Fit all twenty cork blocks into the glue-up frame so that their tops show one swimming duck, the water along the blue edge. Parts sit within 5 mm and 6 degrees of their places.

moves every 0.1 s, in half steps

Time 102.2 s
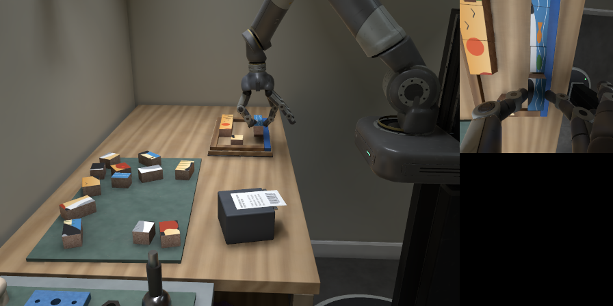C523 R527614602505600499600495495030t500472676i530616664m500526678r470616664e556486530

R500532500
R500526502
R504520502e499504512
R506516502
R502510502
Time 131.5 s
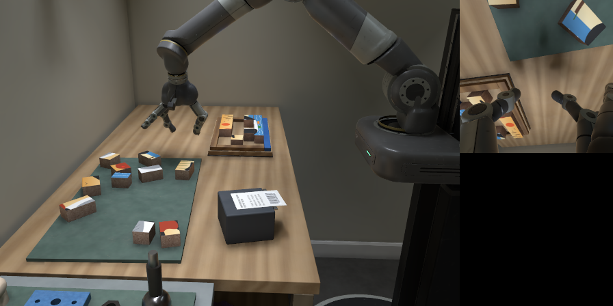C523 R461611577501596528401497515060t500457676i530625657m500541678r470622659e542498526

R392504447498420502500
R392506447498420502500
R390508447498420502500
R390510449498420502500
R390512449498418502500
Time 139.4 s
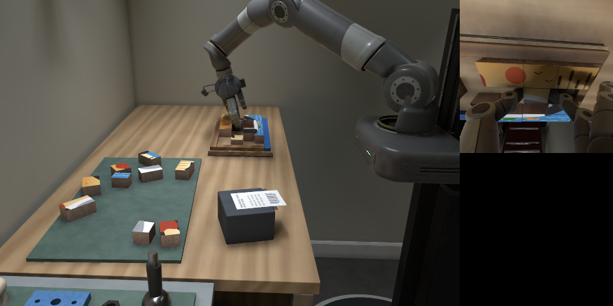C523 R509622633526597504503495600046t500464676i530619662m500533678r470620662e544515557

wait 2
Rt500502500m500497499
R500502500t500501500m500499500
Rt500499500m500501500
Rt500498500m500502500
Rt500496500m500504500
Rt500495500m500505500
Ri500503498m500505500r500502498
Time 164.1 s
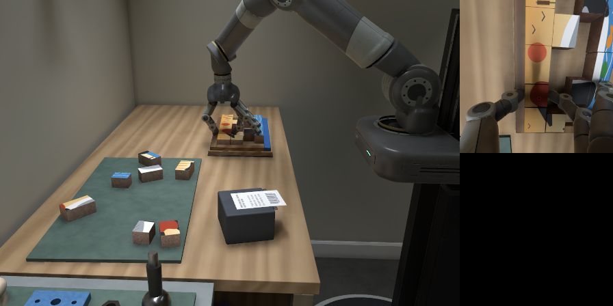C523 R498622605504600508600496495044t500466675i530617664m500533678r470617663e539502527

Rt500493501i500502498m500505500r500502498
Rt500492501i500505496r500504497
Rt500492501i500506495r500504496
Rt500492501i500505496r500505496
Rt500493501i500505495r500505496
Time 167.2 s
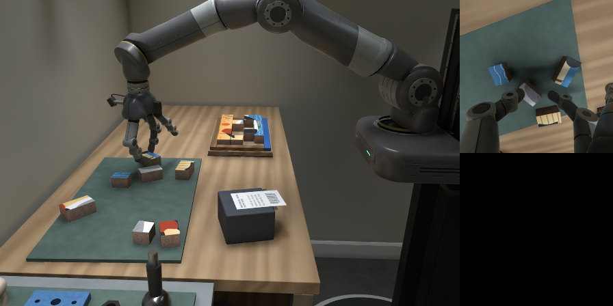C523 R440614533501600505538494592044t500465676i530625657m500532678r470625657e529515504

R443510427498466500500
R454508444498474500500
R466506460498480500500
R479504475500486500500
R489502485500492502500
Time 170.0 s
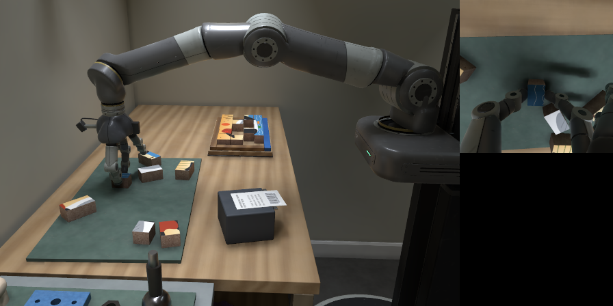C523 R426624516500600504509496600030t500471676i530625657m500525679r470625657e522533503

R500498500i500496503r500495504
R500484500i500496504r500494505
R502468502i500495504m500497499r500494505
R508450504500496500500
R518444511500492498500i500495504r500497503
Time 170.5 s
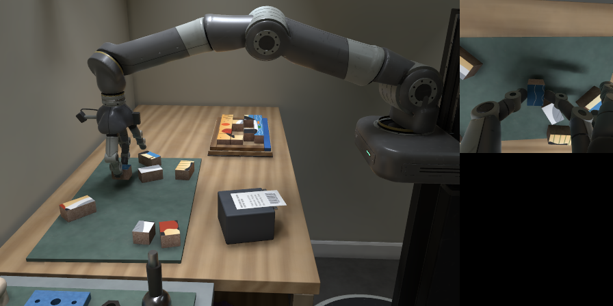C523 R427618516500600504508496600031t500471676i530619662m500524678r470618662e523529503

R535456526500484498500
R554472540500476500500
R574484551500468500500t500502499r500502498
R587490560500462500500
R593494566500458498500
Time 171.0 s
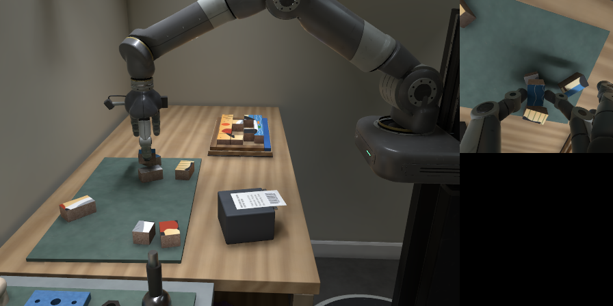C523 R443611528499600504482496598030t500471676i530616664m500524678r470616664e534506506

R599494571500454498500
R603496573500454498500e564430547
R605496573500454498500e564438549
R603496575500454498500e562446545
R601498573500454498500e560454543
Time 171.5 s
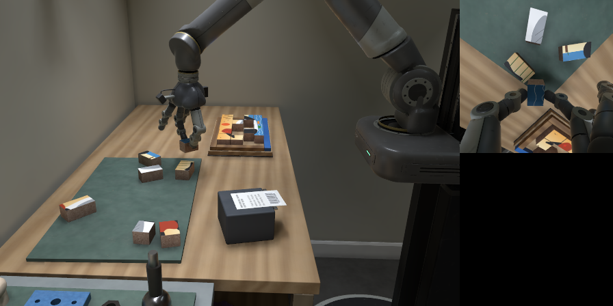C523 R471610548497600503441496581030t500471676i530616664m500524678r470615665e552487518

R603500573500454498500
R603502573500454498500
R603502573500454498500
R603502573500454498500
R601504573500454498500
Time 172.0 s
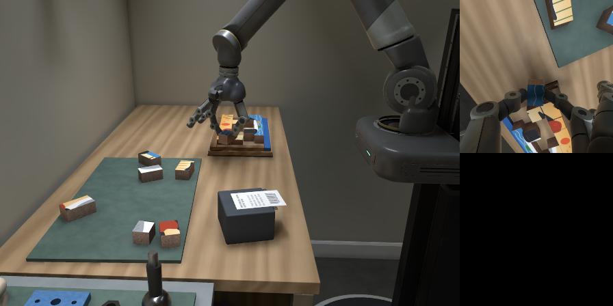C523 R502610570496600502410495543030t500471676i530616664m500524678r470615665e568478529

R601504575500454498500
R593504566500458498500
R579504558500464500500
R562504543500472498500
R545502532500480498500
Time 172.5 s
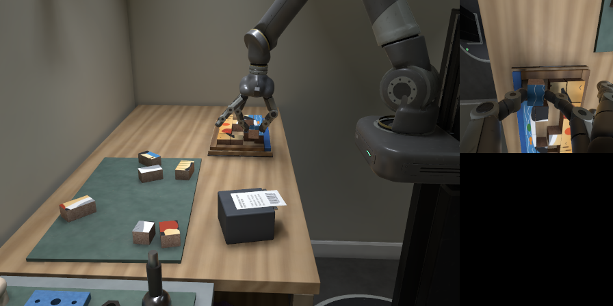C523 R523611585496600500401496510030t500471676i530616664m500524678r470615665e580475537

R529502521500488498500
R515502513500494500500
R506500504
R502500500502500498500
hold
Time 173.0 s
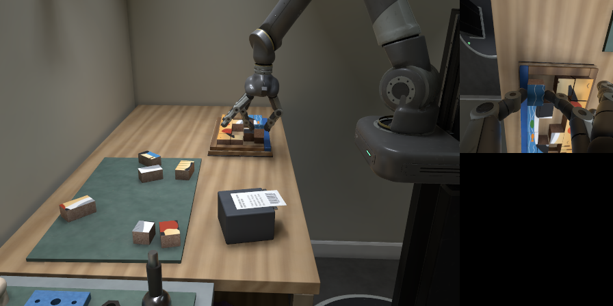C523 R527612588496600501400496505030t500471676i530616664m500524678r470615665e582474538

R500500500500500500500
hold
hold
hold
hold
R498504500
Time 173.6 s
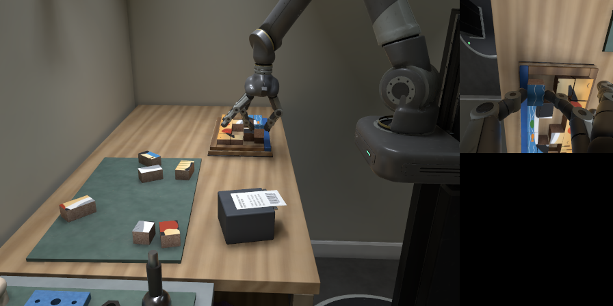C523 R527612588496600501400496505030t500471676i530616664m500524678r470615665e582474538

R498510500
R498520500
R500530500
R500530500
R500526498
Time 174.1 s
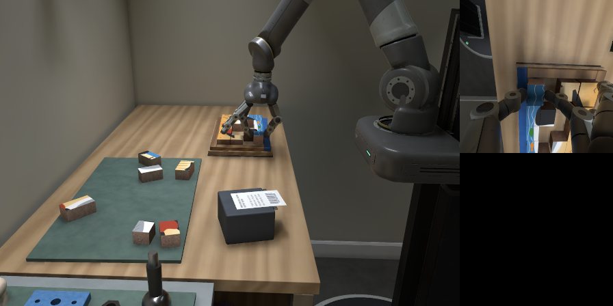C523 R526618588496600500400496505030t500471676i530616664m500524678r470615665e579477541

R502520498
R504516498
R504510500
R502506500
hold
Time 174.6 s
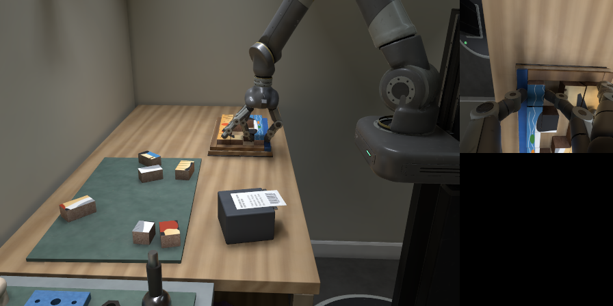C523 R527622587496600500400496505030t500471676i530616664m500524678r470615665e577478543

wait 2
R500502500t500501500m500499500r500502498
Rt500500499m500499500r500501500
Rt500498500m500502500
Rt500497500m500503500r500502499
Rt500495501m500504500r500501500
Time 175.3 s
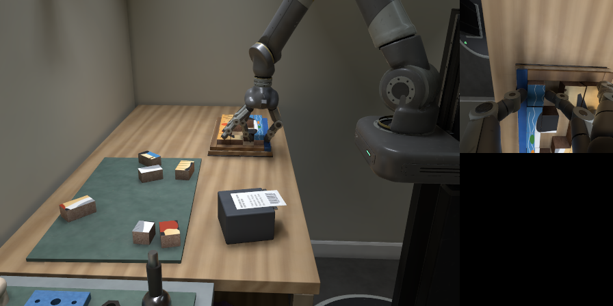C523 R527622587496600501400496505033t500470675i530616664m500526678r470615665e577478543

Rt500493501i500502498m500506500r500503498
Rt500493501i500505496r500505496
Rt500493500i500507495r500508494
Rt500494500i500506495r500506494
Rt500495500i500504497r500504496
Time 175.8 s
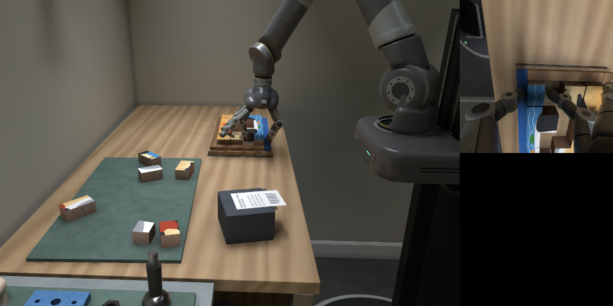C523 R527622587496600501400496505045t500464675i530622659m500532679r470621661e577478543

Ri500502498r500504496
hold
Rr500505496
Rt500503500i500503497r500505496
R500488500t500504500r500505496
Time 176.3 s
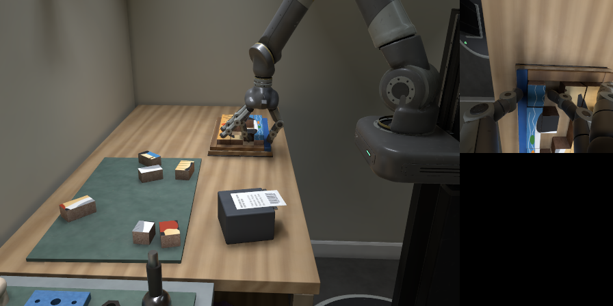C523 R527622587496600500400496506047t500462676i530621660m500532679r470624658e577478543

R500464500r500502498
R500452500
R500456500
R500472500t500501500i500504496
R500488500
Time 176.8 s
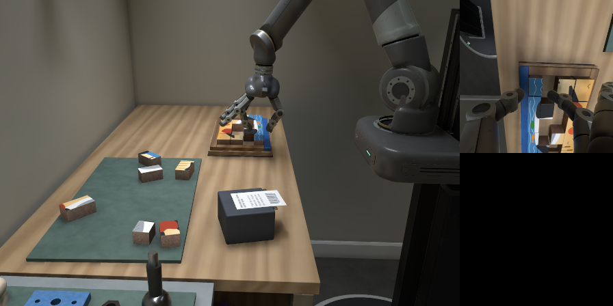C523 R527612587496600501400496505044t500465676i530622659m500532679r470625657e582474538

Ri500503497
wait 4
Ri500503497
R500502500
hold
Ri500503497
hold
Ri500505496
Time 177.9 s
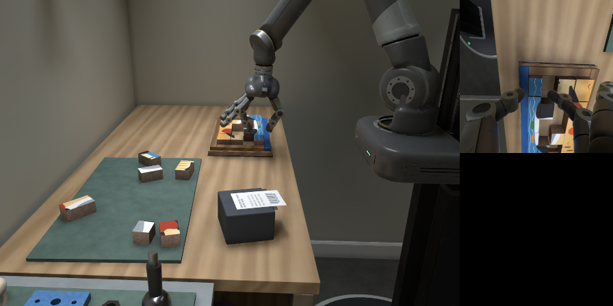C523 R527612587496600500400496505043t500465676i530620662m500532679r470625657e582474538

Rt500492503m500508502
Rt500474506m500527504
Rt500454504m500544503
Rt500450498i500503497m500545499
Rt500465496m500535495
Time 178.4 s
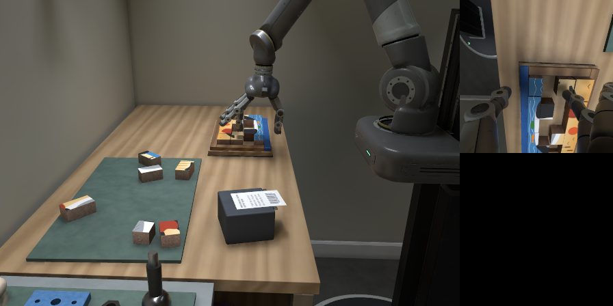C523 R527612587496600501400496505120t500428682i530623659m500571683r470625657e582474538

Rt500481495
Rt500489496i500503497
hold
R498500498498498500500t500501499i500502498m500497500
R488498495498496500500t500511500m500488500
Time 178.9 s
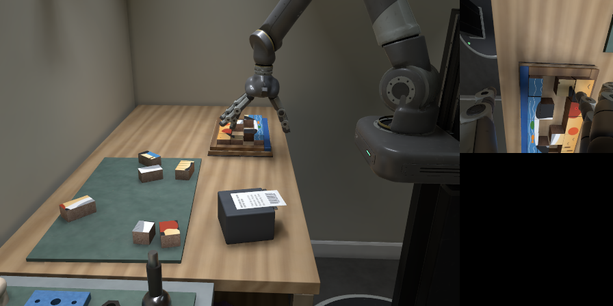C523 R527612587496600500400496505152t500408676i530622659m500589678r470625657e582475538

R476498493500494500500t500511500
R459496486502488500500t500510499i500503497m500490499
R447496480500484500500t500508499m500490499
R441496477500484500500t500507499m500489499
R441498477500484500500t500506500m500488500
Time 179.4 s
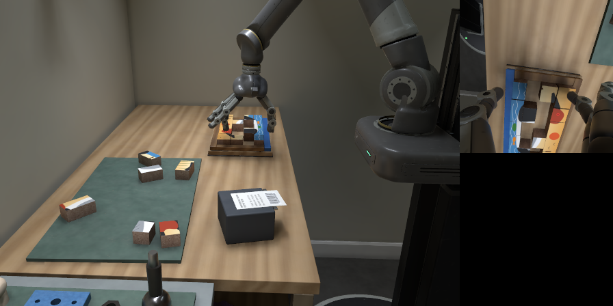C523 R515611583496600500400496494124t500424676i530621661m500571678r470625657e577477539

R441498477500484500500t500507499m500487500
R443498477500482500500t500507500m500487501
R441498479500482502500t500508500m500487500
R441498477500484502500t500508500m500488500
R441498477500484500500t500509500m500488496
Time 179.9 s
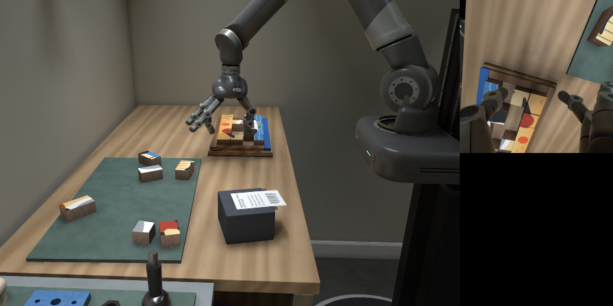C523 R499611577496600499403496477096t500433676i530621661m500552678r470625657e569481539

R443500477500484500500t500509500m500488490
R441500477500484502500t500510500m500487485
R443502479500482502500t500510500m500488486
R443502479500482500500t500510500m500496493
R441504477500484500500t500510498m500497496
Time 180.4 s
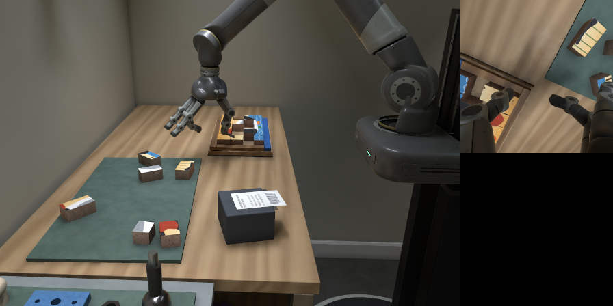C523 R485611571497600498407496463066t500445676i530621661m500534662r470625657e560486540

R441504477500484502500t500511491m500498499
R441504477500484502500t500512487m500497499
R443506479500484500500t500511484
R441508479500482500500t500509491m500498499r500499500
R441508477500482502500t500499502i500502498m500498499r500496503
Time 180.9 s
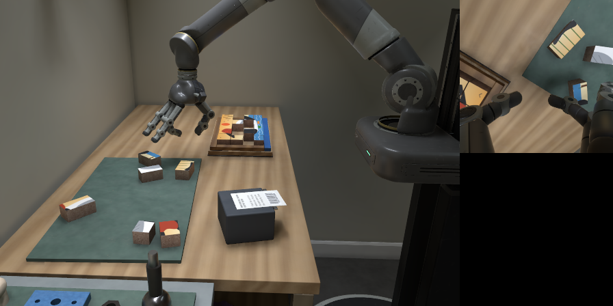C523 R467612565497600497415496447044t500463661i530621661m500531660r470625657e550495540

R443508477500484502500t500498502i500504496m500500499r500501500
R443510477500484502500t500500497m500501500
R441510479500484502500t500504495
R441510479500484500500t500504496
R443512477500484500500t500500501i500504497m500498500r500498502
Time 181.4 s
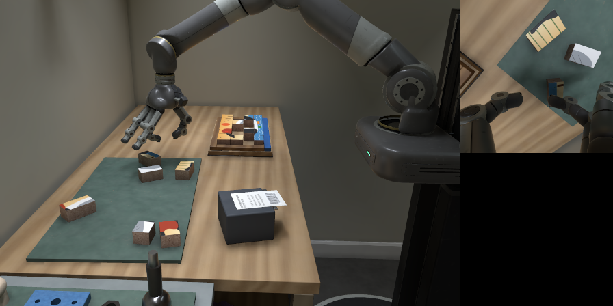C523 R451615559498600497424496435043t500465658i530620661m500531660r470625656e540506539

R449512480500486502500t500501499i500505496m500500501r500500501
R457510484500488502500t500502499m500500501
R468506489500490502500t500502499m500501500
R476506491500492502500
R486502495r500501499
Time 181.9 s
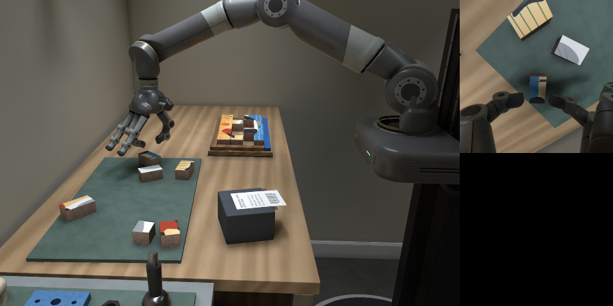C523 R440617555498600496432495427041t500466658i530623658m500531660r470624658e533516538

R492502498502498500500
hold
Ri500502498
hold
hold
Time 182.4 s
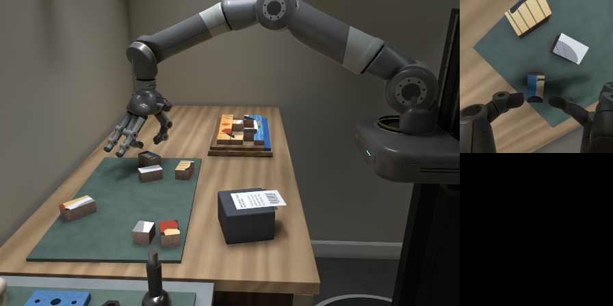C523 R439618554498600497433496426041t500466658i530623659m500531660r470623658e532518537

R500512502498500502500
R500526502
R502534502
R500532500
R500524500
